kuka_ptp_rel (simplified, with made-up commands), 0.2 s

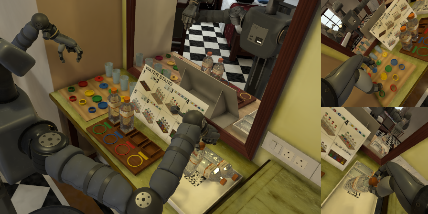R joints 84 78 -71 99 76 -68 24, 555 -443 200, 1 0 -100, 100 -3 1, 13, tips 15 27 124, 16 65 125, 6 45 62, -10 42 56, -22 41 51. L joints 51 63 -9 120 84 -101 15, 447 318 278, 0 0 -100, -90 43 0, 53, tips 15 -13 124, 24 -80 125, 6 -81 125, -10 -40 66, -22 -39 60. Torso joints 648. Base. Camera -125 -820 966, 59 53 -62, 71 -70 7

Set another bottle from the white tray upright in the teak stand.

R: PTP_REL {A1 0.92, A2 -1.61, A3 -0.79, A4 2.71, A5 -1.83, A6 -1.26, A7 4.43}
R: GRIP(0.0)
L: PTP_REL {A1 0.37, A2 -0.12, A3 -0.21, A4 -0.08, A5 -0.01, A6 -0.19, A7 0.08}
L: GRIP(52.4)
SET_torso({t1 -0.8})
